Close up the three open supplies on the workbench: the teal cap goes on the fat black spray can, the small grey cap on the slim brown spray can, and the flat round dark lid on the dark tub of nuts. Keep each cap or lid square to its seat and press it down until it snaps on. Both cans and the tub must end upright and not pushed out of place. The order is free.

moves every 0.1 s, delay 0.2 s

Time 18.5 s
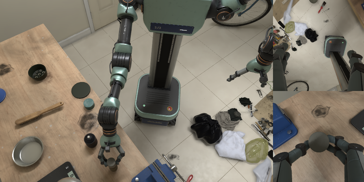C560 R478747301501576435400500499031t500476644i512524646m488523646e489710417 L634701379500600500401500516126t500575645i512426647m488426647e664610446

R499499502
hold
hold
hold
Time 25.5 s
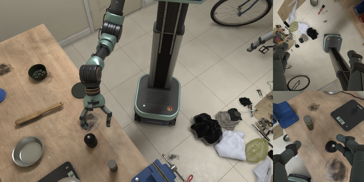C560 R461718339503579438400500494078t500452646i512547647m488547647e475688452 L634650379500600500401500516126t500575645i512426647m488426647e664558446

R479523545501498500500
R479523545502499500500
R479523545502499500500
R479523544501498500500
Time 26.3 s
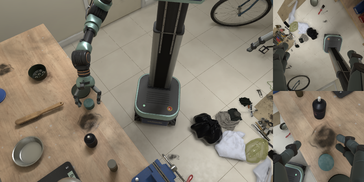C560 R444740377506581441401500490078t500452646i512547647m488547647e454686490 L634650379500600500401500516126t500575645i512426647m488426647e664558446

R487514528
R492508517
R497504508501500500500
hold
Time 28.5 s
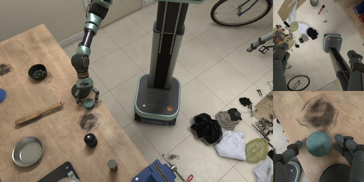C560 R439762386507582443401500488071t500455646i512544647m488543647e457688492 L634650379500600500401500516126t500575645i512426647m488426647e663558446

Rt500501500
hold
Rt500505500i500496500m500496500
Rt500505500i500495500m500495500
Rt500505500i500495500m500495500
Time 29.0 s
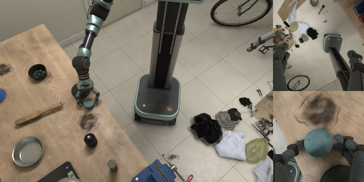C560 R439764387507582443401500488069t500457645i512543647m488543647e458689491 L634650379500600500401500516126t500575645i512426647m488426647e663558446

Rt500505500i500495500m500495500
Rt500505500i500495500m500495500
Rt500505500i500495500m500495500
Rt500505500i500495500m500495500
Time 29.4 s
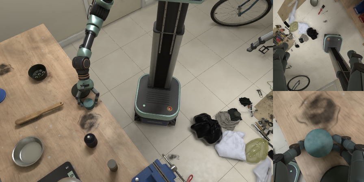C560 R439764387507582443401500488057t500463645i512537647m488537647e458689491 L634650379500600500401500516126t500575645i512426647m488426647e663558446

Rt500501500i500499500m500499500
Rt500504499i500497499m500497499
Rt500506499i500496499m500496499
hold
Ri500496500m500496500
Rt500506499
Ri500496500m500495500
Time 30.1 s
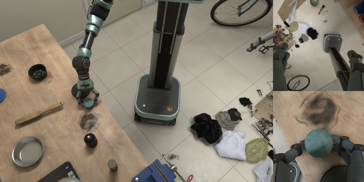C560 R439764387507582443401500488053t500465645i512535646m488535646e458689491 L634650379500600500401500516126t500575645i512426647m488426647e663558446

Ri500495499
R500498500
R500493500
R501486498499501500500
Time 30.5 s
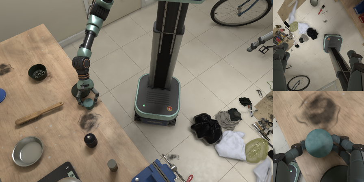C560 R439764387507582443401500488052t500466645i512534647m488534647e458689491 L634650379500600500401500516126t500575645i512426647m488426647e663558446

R502480493499503500500
R504477486500506500500
R507474475500510500500
R509471465500514500500
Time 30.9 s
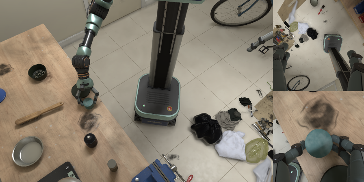C560 R439758384505581442400500491051t500466645i512534646m488534647e457688491 L634650379500600500401500516126t500575645i512426647m488426647e663558446

R511469458500516500500
R512469457500517500500
R511470460500516500500
R509473466500514500500
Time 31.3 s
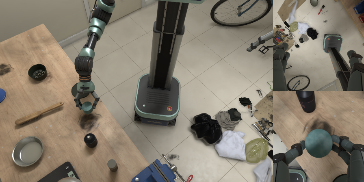C560 R442746368493581442401500512051t500466645i512534646m488534647e465692477 L634650379500600500401500516126t500575645i512426647m488426647e663558445

R507480476500510500500
R504488486500506500500
R501494494
R500498499499501500500
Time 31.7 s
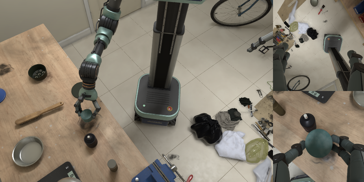C560 R446736355483582445405500530051t500466645i512534646m488534647e472692465 L634650379500600500401500516126t500575645i512426647m488426647e664558446

hold
hold
R501499495
R502499489
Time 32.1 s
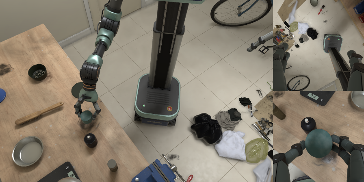C560 R446736354482581445405500532051t500466645i512534646m488534647e473692464 L634650379500600500401500516126t500575645i512426647m488426647e664558446

R503499480
R504500473
R505500469
R505501468
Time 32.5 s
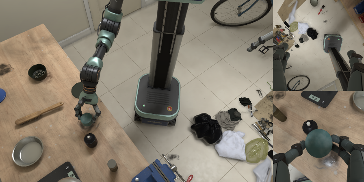C560 R446736347482581445405501532051t500466645i512534646m488534647e475690456 L634650379500600500401500516126t500575645i512426647m488426647e664558446

R504504472501500500500
R503508477
R502513487
R501517496
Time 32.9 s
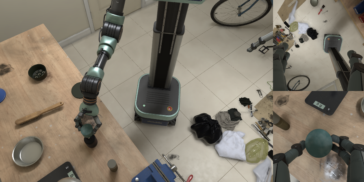C560 R448738334482582446405500531051t500466645i512534646m488534647e479683442 L634650379500600500401500516126t500575645i512426647m488426647e664558446

R500516501
R499511502
R499507501
R500506501
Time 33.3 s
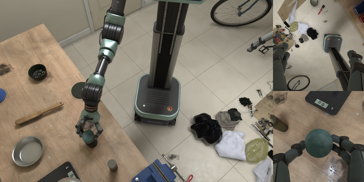C560 R449745331482582446405500531052t500465645i512534646m488534647e479682439 L634650379500600500401500516126t500575645i512426647m488426647e664558446

hold
hold
hold
hold
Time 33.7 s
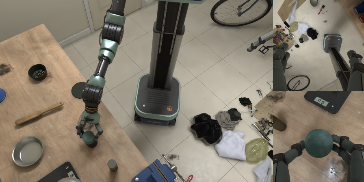C560 R448746331482582445405500531053t500465645i512535646m488535647e479681439 L634650379500600500401500516126t500575645i512426647m488426647e664558446

R500502502t500512498i500492499m500491498
R500503502t500520496i500486498m500485497
R501506503t500523494i500483497m500482496
R501509504t500523494i500483497m500482496
R501513505i500482497
R501517506m500481496
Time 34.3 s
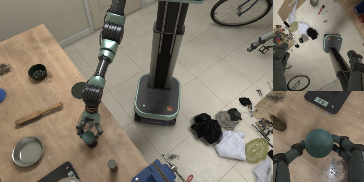C560 R449747331482581445405500531051t500466645i512534646m488535646e479681438 L634650379500600500401500516126t500575645i512426647m488426647e664558446

R501520506
R501523507
hold
hold
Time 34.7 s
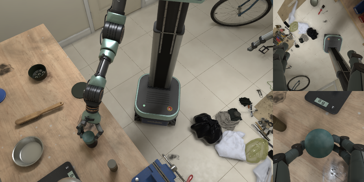C560 R449747331481580443405500531051t500467645i512535646m488535646e480680438 L635650380500600500401500516126t500575645i512426647m488426647e663558445

R500511506
R500505505
R499499503
R499494502
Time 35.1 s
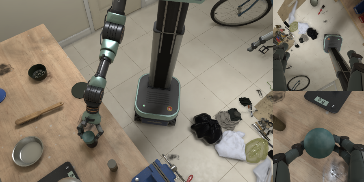C560 R449748331481581444405500531051t500467645i512535646m488535646e480681438 L634650380500600500401500516126t500575645i512426647m488426647e663558445

R499490502
R500488501
R500491502
hold
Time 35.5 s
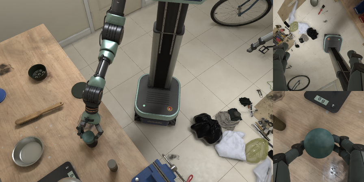C560 R448746331482582446405500531051t500466645i512534647m488535646e479682439 L634650379500600500401500516126t500575645i512426647m488426647e664558446

hold
hold
hold
hold
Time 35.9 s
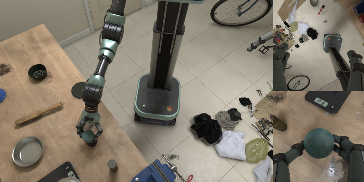C560 R449745331482582446405500531051t500466645i512534647m488535646e479681439 L634650379500600500401500516126t500575645i512426647m488426647e664558446

hold
hold
R500500502
R500503502
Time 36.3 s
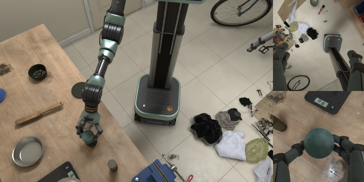C560 R448745331482582446405500531051t500466645i512534647m488535646e479682439 L634650379500600500401500516126t500575645i512426647m488426647e664558446

R500505501
R500504501
R500501501
hold
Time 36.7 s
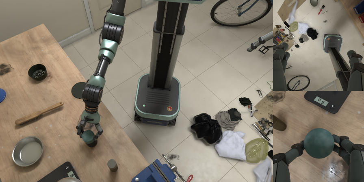C560 R448747331482582446405500531051t500466645i512534647m488535646e479681438 L634650379500600500401500516126t500575645i512426647m488426647e664558446

hold
R500499502
hold
R500501502
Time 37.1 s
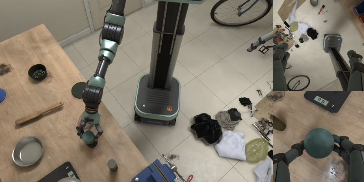C560 R449747331482582445405500531051t500466645i512534647m488535646e479681438 L634650379500600500401500516126t500575645i512426647m488426647e664558446

R500502501
hold
hold
hold
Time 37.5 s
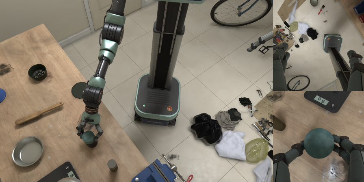C560 R449748331482582445405500531051t500466645i512534647m488535646e479681438 L634650379500600500401500516126t500575645i512426647m488426647e664558446

hold
Rt500511498i500491499m500491499
Rt500499500i500499500m500499500
Rt500499500i500501500m500501500
R500501502t500498500i500503500m500503500
Rt500497500i500504500m500504500
Rt500492500i500508500m500508500
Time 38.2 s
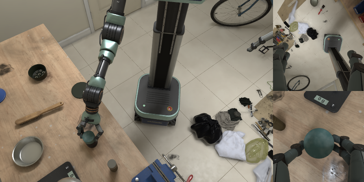C560 R449748331482582445405500531055t500464645i512536647m488536646e479681438 L634650379500600500401500516126t500575645i512426647m488426647e664558446

Rt500489500i500509500m500508500
Rt500492500i500506500
Rt500496500
hold
